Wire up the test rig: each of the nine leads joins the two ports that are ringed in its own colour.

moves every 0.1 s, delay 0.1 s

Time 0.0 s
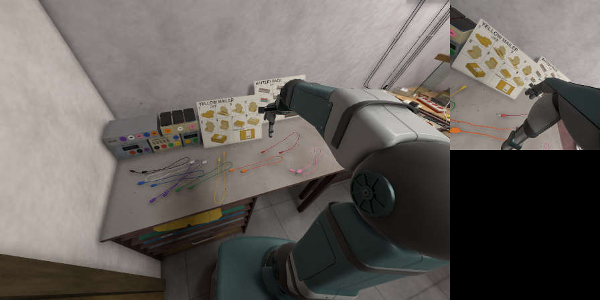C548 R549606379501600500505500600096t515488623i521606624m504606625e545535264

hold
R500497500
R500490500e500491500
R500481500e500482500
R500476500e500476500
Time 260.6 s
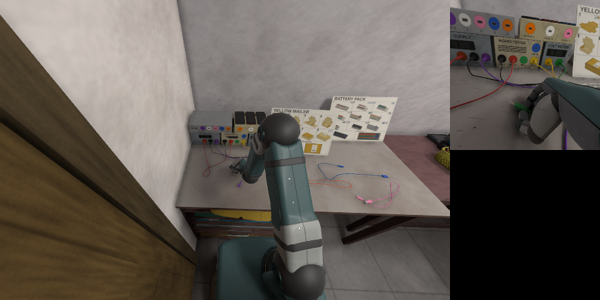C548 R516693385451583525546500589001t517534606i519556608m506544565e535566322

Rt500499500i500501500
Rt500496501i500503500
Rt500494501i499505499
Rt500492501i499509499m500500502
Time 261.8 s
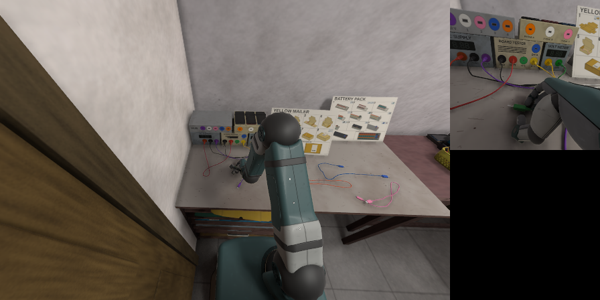C548 R516691385451583525546500589013t517526606i518564607m506544573e535565321

R514486492500503500500t500500501i500500501m500500502
R515491491500503500500t500502500i500498500m500500501
R513496493500503500500t500501501i499502501m500500503
hold
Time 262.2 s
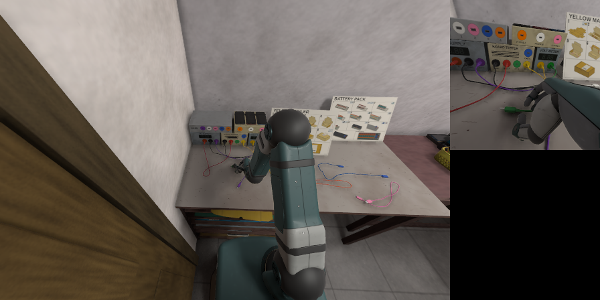C548 R521687382452583528549500587010t517528606i518562607m506544573e537560318

R503500499
hold
hold
R493499505499497499500i500501500
R486499510498495497500
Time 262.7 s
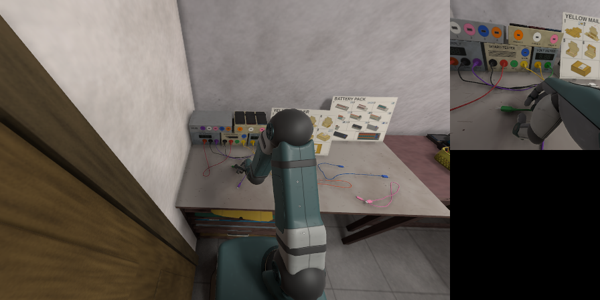C548 R523687381452583528551500586010t517529607i518565608m506544574e538560317

R480502513498493496500
R480507512498492496500
R487513508499495497500
R495516504t500505500i500495500
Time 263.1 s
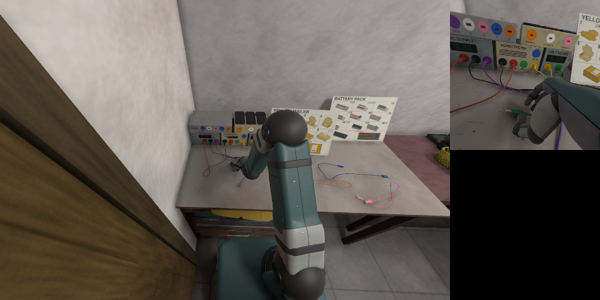C548 R516688385454586522543500590011t517529607i518566608m506544574e535561318

R499512501
R499506500500500500500i500495500
Ri501495500
Ri501495500
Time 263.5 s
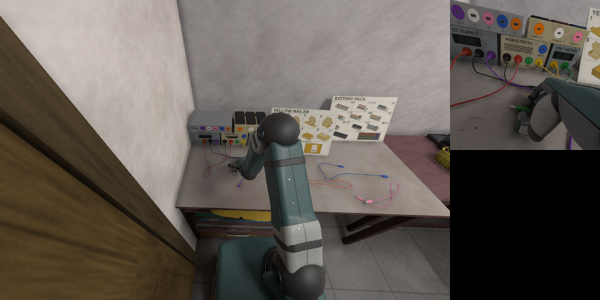C548 R514693386454586521541500591004t518533606i518561608m506544574e534565321

R499501500t500501500i501495500
Rt500502500i500495500
Rt500502499i500496498
Rt501510495i502490494m500500497
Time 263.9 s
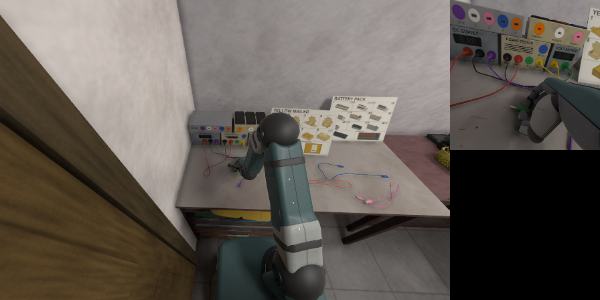C548 R514693386454586520541500591001t518534606i519557608m506544574e534565321

Rt502517490i503484489
Rt503518489i504483488m500500497
R500499500t502517490i503483489m500500497
R500492501t501513493i502487492m500500497
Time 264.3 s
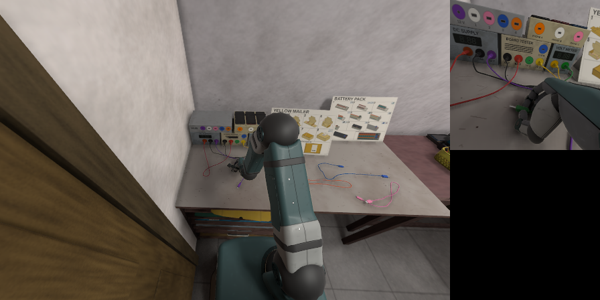C548 R514693386454586520541500591000t518535606i519556608m506544571e534565321

R500482503499502502500t500508496i502491495m500500497
R501471510496509508500m500500497
R502466518492517515500m500500497
R503473526490523519500m500500497
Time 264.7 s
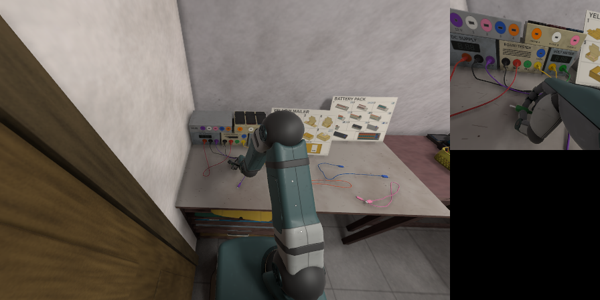C548 R514688387453586520543502590000t518535606i519556608m506544568e535561317

R504483530489526521500t501510494i501489493m500500497
R505489532488528521500t501512493i501487492
R505490533487529520500t501514492i501486491m500501498
R506492530487529519500t501516491i502484489
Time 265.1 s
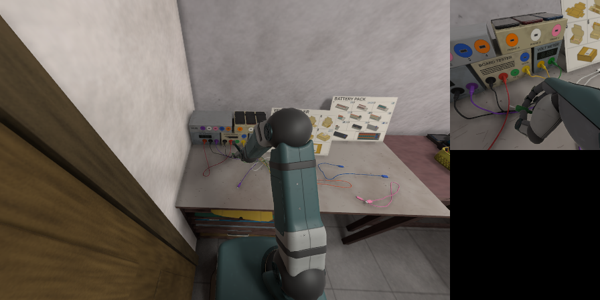C548 R515678398439574527565528570000t518535606i520556608m506544564e536558315

R507497525488530518500t502517490i503482488
R508504517488531518500t502518489i503482487
R508510512489531517500
R508517516490530515500
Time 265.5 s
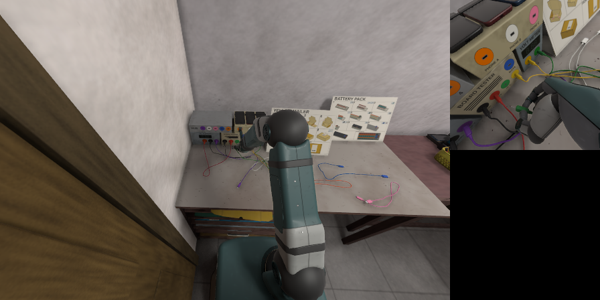C548 R517676411435562544575560527000t517535606i519556609m506545563e537562319

R507520523492527513500
R505517526494518508500
R503511522498509504500
R502505513t502517490i504483487
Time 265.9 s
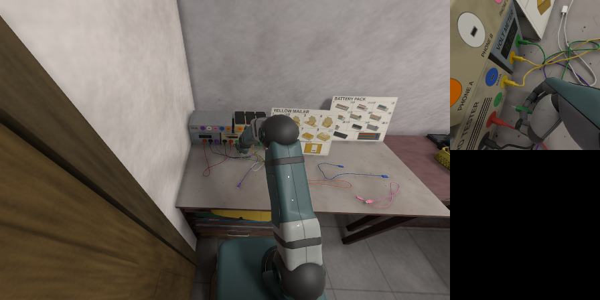C548 R519683419443557559567574492000t517535606i518556609m506545563e536570325

Rt502515491i503484489
Rt502511494i503488492m500501499
Rt502508496i502490494
Rt501508496
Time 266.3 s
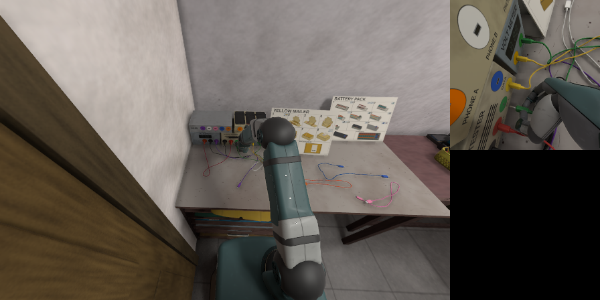C548 R520684423444556561566575491001t517535606i519556609m506545563e536573327

hold
hold
hold
hold
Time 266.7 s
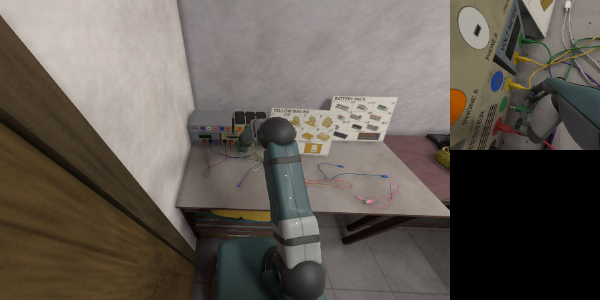C548 R520684423444556561566575491001t518535606i521556609m506546562e536573327

hold
R500499501498501500500
R500499503497501500500
R500499506497502500500
R501499507497502501500
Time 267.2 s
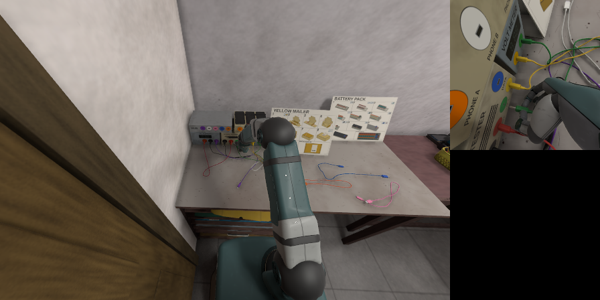C548 R520684423444557560565575489001t518535606i521556609m506546562e536573328

R501499505
R500500502
Rt501509495m500499501
hold
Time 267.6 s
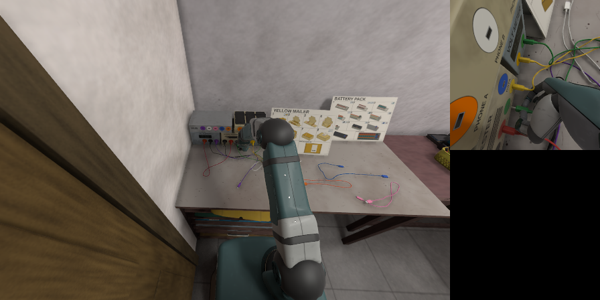C548 R520683425445559559565575485001t518535606i521556609m506546562e536574329

R500500500500500500500
hold
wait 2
R500501500501500500500
R500501502
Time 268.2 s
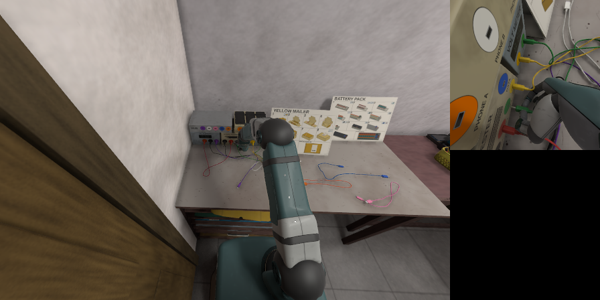C548 R520683425445559559565575486000t518535606i521556609m506545563e536575329

R500500503
R500499504
R500500504
R500500504t501510495i500489493
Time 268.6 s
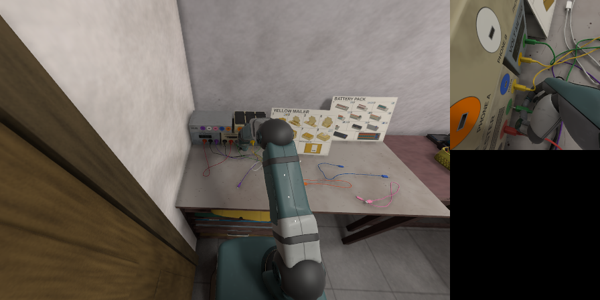C548 R520684426445558560565575486000t518535606i521556609m506545563e536575329

R500499504t501512494i500488492
R500499504t502514493i501486491
R500499503t502516491i501484489
R500499502500500500500t503518490i502483488
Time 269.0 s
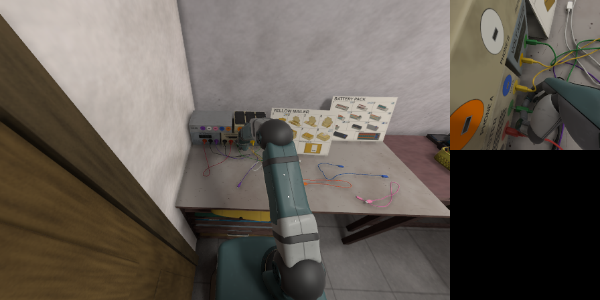C548 R520684427445559560565575486000t517535606i521556609m506545563e536576330

Rt503520488i504481486
R499500502
hold
hold
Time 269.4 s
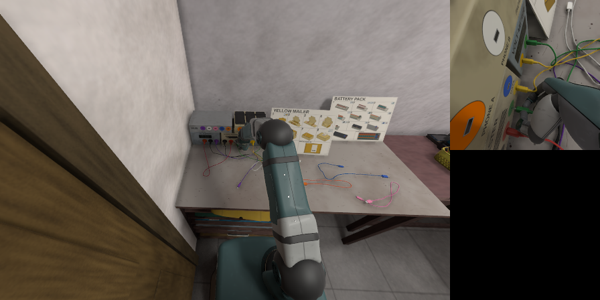C548 R521683427446559560565575486000t517535606i519556609m506545563e536576330

R499500501
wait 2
R499500503
R499500505
R499500506
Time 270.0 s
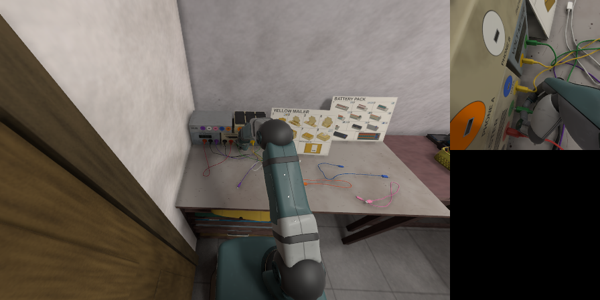C548 R521683428446559560565575485000t516535606i519556609m506545563e536576330

R499500507
R499500507
R498500508
R498500509
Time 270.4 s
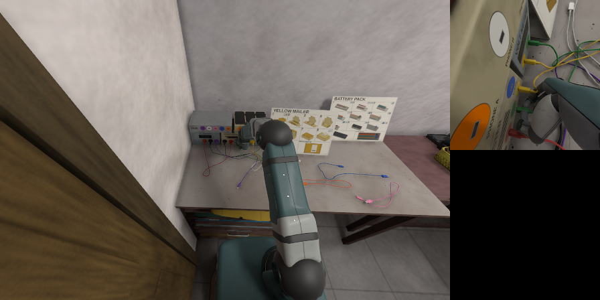C548 R521683429446559560565575485000t516535606i519556609m506545563e536577331

R498500510
R498500509
hold
hold
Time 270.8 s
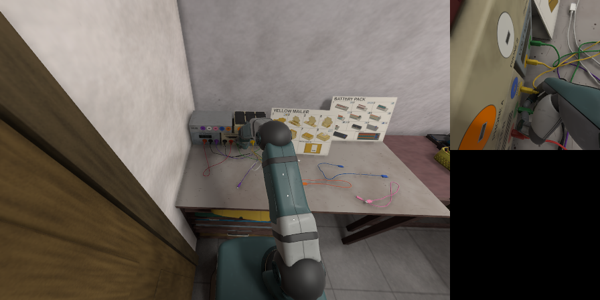C548 R521683430446559560565575485000t514535606i519556609m506545563e537578331

hold
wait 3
R498500506
R498500507
hold
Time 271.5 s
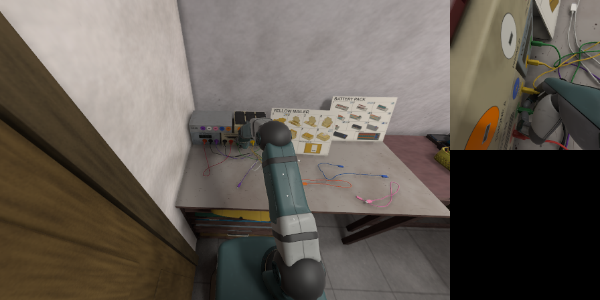C548 R521683431446559560564575485000t514535606i519556609m506545563e537578332

hold
R498500509
R498500510
R498500510
hold
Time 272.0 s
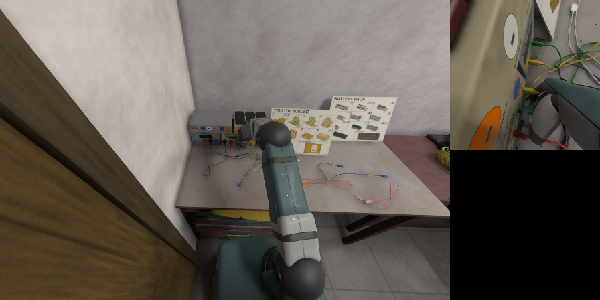C548 R521683432446559560565575485000t514535606i518556609m506545563e537579332

hold
R498501507t506518490i504482488m500500501
R498501505t505509495i502491493m500499505
R497501503t504500500i500502497m500498508
R498500500t504496502i499506499m500499506
R501497495t504496502i499507500
